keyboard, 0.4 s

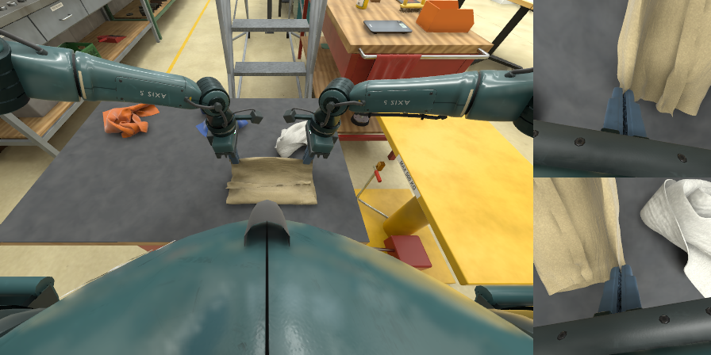R 120 446 386, -13 99 4, 1 -4 100, 2. L -93 445 386, 10 99 5, 0 5 -100, 2. Base. Head 0 54. Camera 1298, 0 81 58, 100 0 0

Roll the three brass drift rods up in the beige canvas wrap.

R> r23 s25 i2 x1 L> d1 r24 s26 i2 x2
